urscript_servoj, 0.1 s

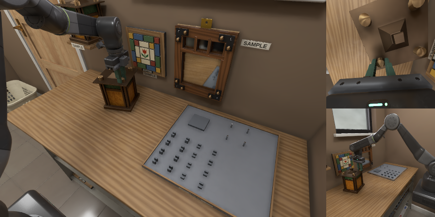R joints -22 52 58 0 69 -73, 669 181 190, 1 0 -100, 99 10 1, 24. Torso joints 521. Base. Camera 187 -341 596, 64 40 -66, 51 -86 -3
servoj([-0.3914, 0.9038, 1.0209, -0.0012, 1.2081, -1.2805])
rq_move(200)
set_torso([0.521])
set_base([0.000, 0.000, 0.0000])

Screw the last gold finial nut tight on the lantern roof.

servoj([-0.3906, 0.9033, 1.0218, -0.0004, 1.2095, -0.7677])
rq_move(255)
set_base([0.000, 0.000, -0.0001])
